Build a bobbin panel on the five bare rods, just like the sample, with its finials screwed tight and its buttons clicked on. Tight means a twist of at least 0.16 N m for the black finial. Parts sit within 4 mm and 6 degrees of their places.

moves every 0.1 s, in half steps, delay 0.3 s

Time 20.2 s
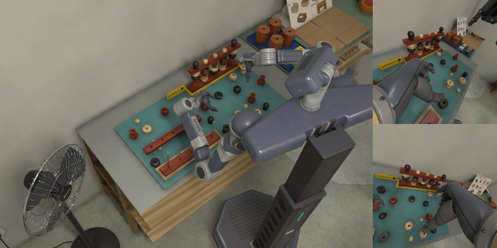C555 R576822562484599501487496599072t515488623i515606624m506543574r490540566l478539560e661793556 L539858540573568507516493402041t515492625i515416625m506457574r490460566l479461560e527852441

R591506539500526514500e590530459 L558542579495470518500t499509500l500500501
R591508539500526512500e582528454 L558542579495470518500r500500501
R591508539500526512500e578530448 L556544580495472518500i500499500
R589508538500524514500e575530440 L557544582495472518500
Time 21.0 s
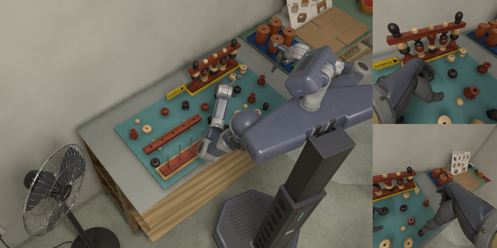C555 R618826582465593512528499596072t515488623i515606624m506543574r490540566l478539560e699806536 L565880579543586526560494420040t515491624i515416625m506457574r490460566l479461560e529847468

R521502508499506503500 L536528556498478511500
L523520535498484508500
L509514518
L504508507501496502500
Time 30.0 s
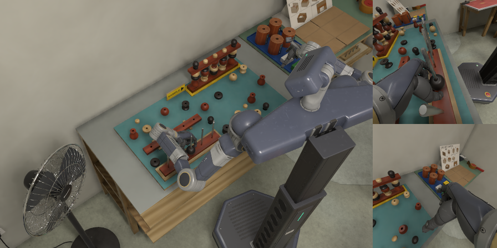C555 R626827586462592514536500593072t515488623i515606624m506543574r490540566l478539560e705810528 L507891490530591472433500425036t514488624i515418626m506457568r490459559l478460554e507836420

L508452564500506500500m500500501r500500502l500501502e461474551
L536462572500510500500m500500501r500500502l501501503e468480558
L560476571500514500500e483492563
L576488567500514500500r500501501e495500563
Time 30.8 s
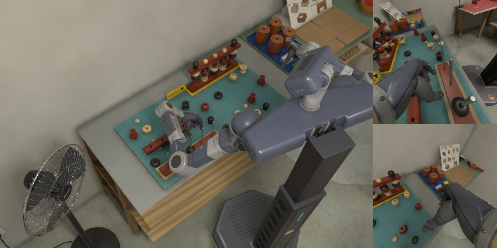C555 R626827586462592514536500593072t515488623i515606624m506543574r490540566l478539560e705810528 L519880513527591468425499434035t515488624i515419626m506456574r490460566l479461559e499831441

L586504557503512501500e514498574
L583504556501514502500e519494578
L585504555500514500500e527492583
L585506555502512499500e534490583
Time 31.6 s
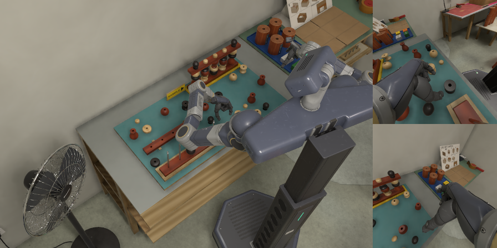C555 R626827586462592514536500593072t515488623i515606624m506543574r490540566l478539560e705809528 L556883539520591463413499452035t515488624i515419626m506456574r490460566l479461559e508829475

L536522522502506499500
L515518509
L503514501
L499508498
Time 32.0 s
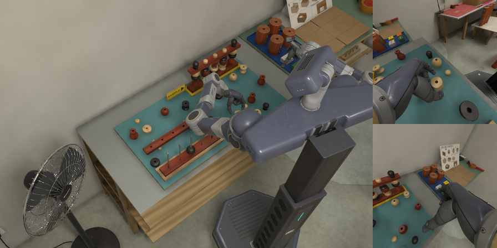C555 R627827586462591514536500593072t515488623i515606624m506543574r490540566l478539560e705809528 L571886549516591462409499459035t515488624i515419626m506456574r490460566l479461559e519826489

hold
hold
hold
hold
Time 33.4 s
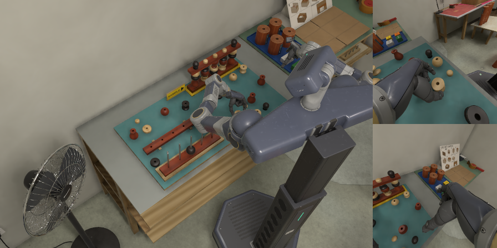C555 R626827586462591514536500593072t515488623i515606624m506543574r490540566l478539560e705809528 L572891550516591463408500460034t515487624i515420626m506456574r490460566l479461559e521828489

Lt500496500i500506500
L499500498t500496500i500506500
Lt500501500i500502500
Lt501496499i501506498m500500499
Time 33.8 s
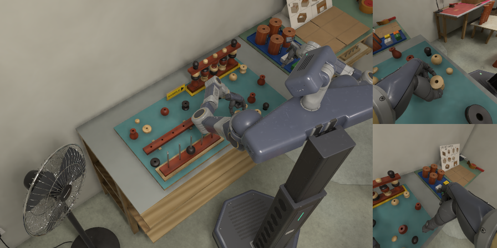C555 R626827586462591514536500593072t515488623i515606624m506543574r490540566l478539560e705809528 L572894550517591463408500460025t515482624i515427626m506456574r490460566l479461559e522828489

Lt501490498i501511497m500500497r500500497l500500498
Lt501486498i501513497l501500497
Lm500500497r500500497
L500494496m500500497r500500497l501499497
L500472496m500500497r500500497
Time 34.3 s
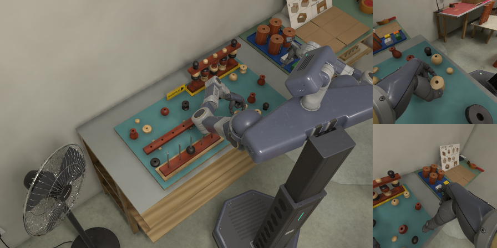C555 R626827586462591514536500593072t515488623i515606624m506543574r490540566l478539560e705809528 L572894550517591463409500460024t515481624i515430625m506456572r490460564l479461558e522828489

L499446498m500500497r500500497l500500498
L499418498m500500497r500500497l500500498e469474501
L498400497
L495394492m500500497r500499498l500499498
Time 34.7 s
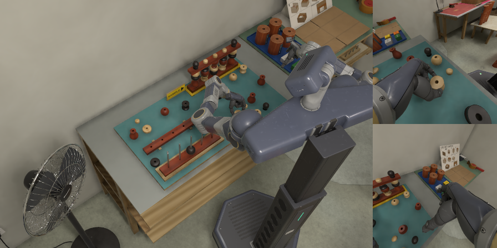C555 R626827586462591514536500593072t515488623i515606624m506543574r490540566l478539560e705809528 L572890550516591463408500460023t515481624i515429625m506456569r490460561l480460555e520827488

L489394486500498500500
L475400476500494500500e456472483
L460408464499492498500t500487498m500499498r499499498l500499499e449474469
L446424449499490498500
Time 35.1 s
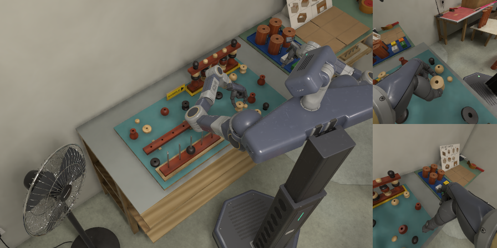C555 R626827586462591514536500593072t515488623i515606624m506543574r490540566l478539560e705809528 L571866549516592463409500459023t515481624i515429625m506456565r491459558l479460552e512821487

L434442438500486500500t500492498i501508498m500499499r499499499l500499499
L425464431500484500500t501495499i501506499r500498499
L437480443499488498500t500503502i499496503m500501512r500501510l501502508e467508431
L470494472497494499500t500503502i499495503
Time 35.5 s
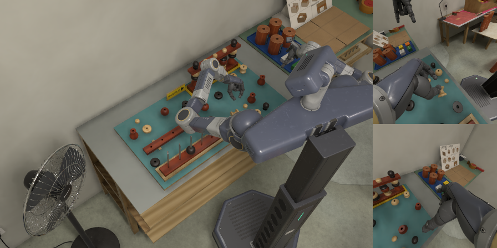C555 R626827586462591514536500593072t515488623i515606624m506543574r490540566l478539560e705810528 L562850541519592465412500453006t515468622i516441623m506455563r490459556l478459551e500819475

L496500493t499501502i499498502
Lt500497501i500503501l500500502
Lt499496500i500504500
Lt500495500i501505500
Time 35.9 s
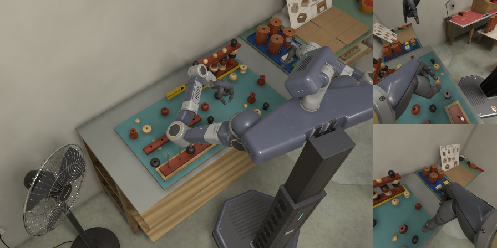C555 R626827586462591514536500593072t515488623i515606624m506543574r490540566l478539560e705810528 L551846531522591466416500446006t515469624i516439625m506457574r490460566l479461559e496820466

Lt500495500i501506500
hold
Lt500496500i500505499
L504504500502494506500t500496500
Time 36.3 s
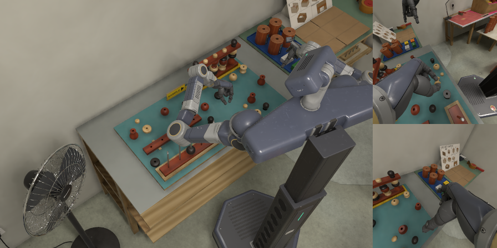C555 R626827586462591514536500593072t515488623i515606624m506543574r490540566l478539560e705810528 L552846531522591466416500446000t515463624i516445626m506456574r490459566l479461559e496820466

L508512502503488512500t500502500i500497500
L514518503506482517500t500511500i499486500
L518524505507478522500t500520500i499479500
L520526506506476525500t500524500i499475500
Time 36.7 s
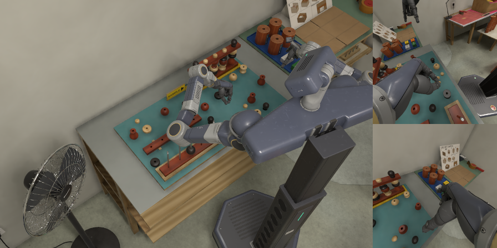C555 R626827586462591514536500593072t515488623i515606624m506543574r490540566l478539560e705810528 L552848532519593467418496442000t515461625i516447626m506456574r490459566l479461559e496820465

L520526506507476526500
L519524507509476525500
L519526507509476525500
L520526506509476525500
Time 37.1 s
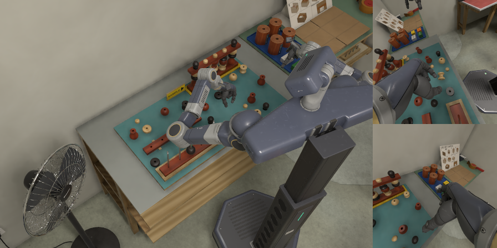C555 R626827586462591514536500593072t515488623i515606624m506543574r490540566l478539560e705810528 L555853534509596473430487430027t515482625i515424626m506456574r490459566l479461559e495820465

L520526506509474525500e508488531
L519526507507474526500e512490537
L520526509506476525500e522498543
L520528509508476523500e528502544
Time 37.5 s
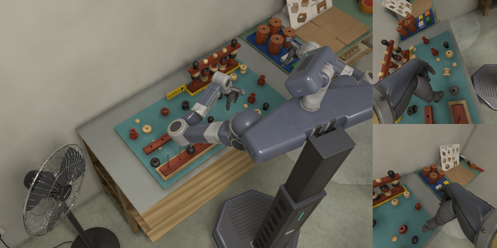C555 R626827586462591514536500593072t515488623i515606624m506543574r490540566l478539560e705810528 L559859536494598480447480417035t515488625i515419626m506456574r490459566l479461559e497818470

L519528507509474525500
L520528506507474526500
L519528507507476526500
L520528509509476525500
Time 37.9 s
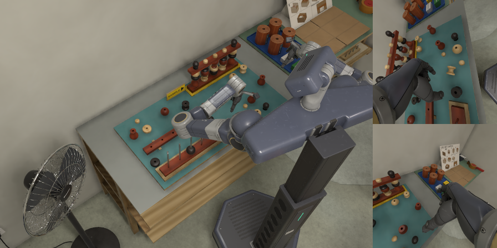C555 R626827586462591514536500593072t515488623i515606624m506543574r490540566l478539560e705810528 L563865539479596483469477408036t515488625i515419626m506456574r490459566l479461559e503818479

L520528509509476525500
L520528509507476526500
L517528508506476525500
L517528508508476523500
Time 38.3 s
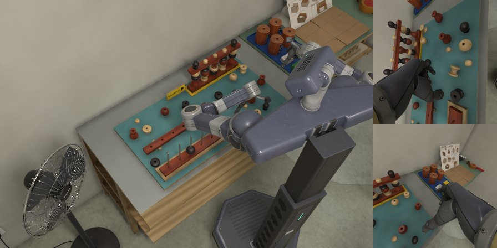C555 R626827586462591514536500593072t515488623i515606624m506543574r490540566l478539560e705810528 L567872541464591483491478403036t515488625i515419626m506456574r490459566l479461559e514820490

L517528508509474525500
L519530507507474526500
L520530509507476526500
L518530510508478523500
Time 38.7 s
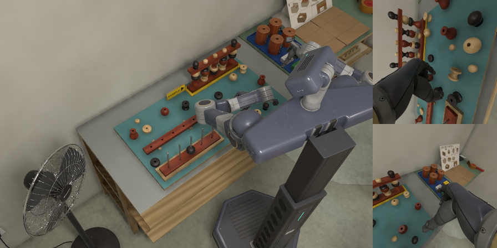C555 R626827586462591514536500593072t515488623i515606624m506543574r490540566l478539560e705810528 L570878543450584479514484402036t515488625i515419626m506456574r490459566l479461559e530822499

L514528507507480522500
L510522505506484517500
L507514503505488511500
L503510501503494505500
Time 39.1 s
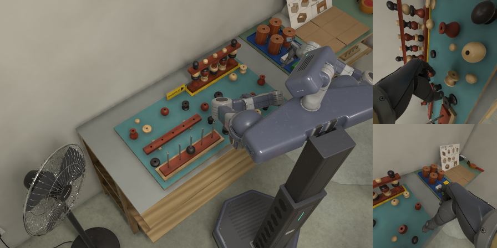C555 R627827586462591514536500593072t515488623i515606624m506543574r490540566l478539560e705810529 L575885546438573472536495407036t515488625i515419626m506456574r490459566l479461559e548824502

L502508499502498503500
L501504497501498502500
Le505494504
hold
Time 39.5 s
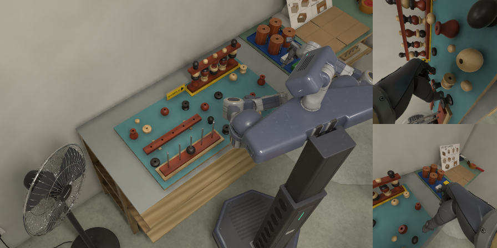C555 R626827586462591514536500593072t515488623i515606624m506543574r490540566l478539560e705810529 L576887547435570470542500409036t515488625i515419626m506456574r490459566l479461559e555825502

hold
L496514498498502501500
L496528498498502504500
L496534498499502506500
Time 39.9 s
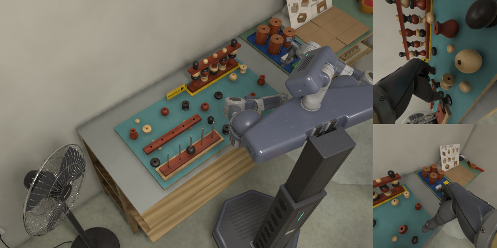C555 R626827586462591514536500593072t515488623i515606624m506543574r490540566l478539560e705810529 L576888546435570470542500409036t515488625i515419626m506456574r490459566l479461559e555824503

L496534498498502504500t500495500i500504500
L496528498t500494500i500505500
L499522498i500505500
L499514498t500496500i500505500
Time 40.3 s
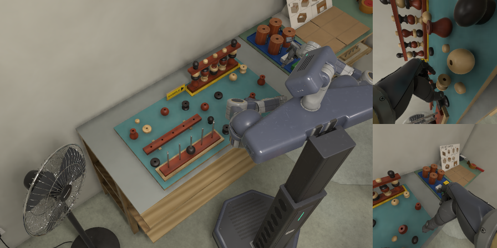C555 R626827586462591514536500593072t515488623i515606624m506543574r490540566l478539560e705810529 L575895547432567469541500409034t515487625i515420626m506456574r490459566l479461559e559826501

L498506497t500496500i500506500
Lt500496500i500506500
Lt500500499i500501500
Lt500494499i500506499m500500499r500500499
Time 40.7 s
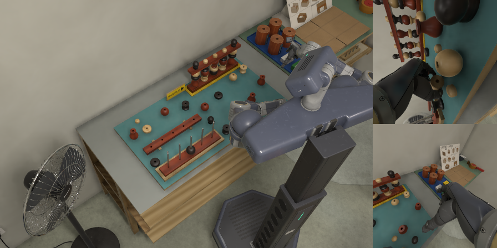C555 R626827586462591514536500593072t515488623i515606624m506543574r490540566l478539560e705810529 L575898547432567469541499409026t515482625i515426626m506456574r490459566l479461559e561828500

Lt500489498i501511497m500500497r500500497l500500498
Lt500498501i500504500m499500500r500501500l500500501
Lt500500501i500501500m500500501r500500501l500500501
Lt500495499i500505499m500500499r500500499l501500500
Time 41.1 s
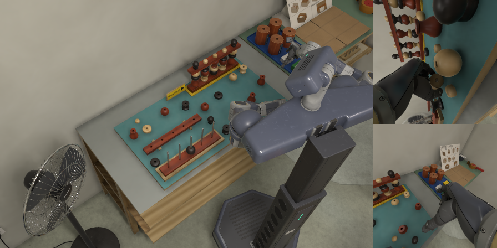C555 R626827586462591514536500593072t515488623i515606624m506543574r490540566l478539560e705810529 L575899547432567469541500409019t515478624i515431625m506456574r490459566l479461559e561828500

Lt501490498i501509498m500500497r500500497l501500497
Lt500495499i500505499m500500497r500500497
Lt500498499i500503499m500500497r500500497l500500497
Lm500500497r500500497
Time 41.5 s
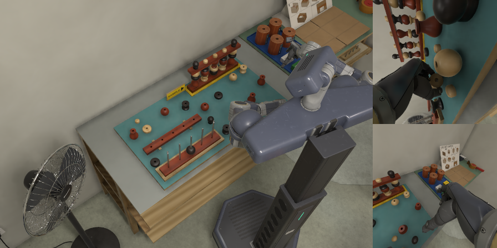C555 R626827586462591514536500593072t515488623i515606624m506543574r490540566l478539560e705810529 L575899547432567469541500409016t515476624i515433625m506456572r490460564l479461558e561828500

Lt500495499i500505499m500500497l500499498
Lt500494499m500500497r500499498l500499498
L499496498
L496476493500504496500
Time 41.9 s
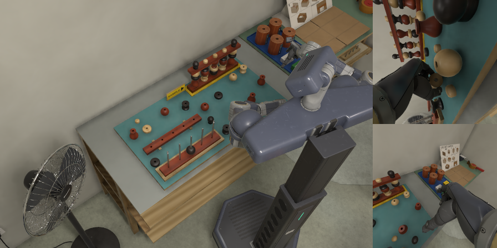C555 R626827586462591514536500593072t515488623i515606624m506543574r490540566l478539560e705810529 L575899547432567469541500409017t515477624i515433625m506456568r490460561l479461555e561828500

L488454489498506489500
L475442480497510481500e406484505
L467438474495516474500t501492499i502508499m500499499r500499499l500499499
L463440469493518471500t501491498i502509498r500499498
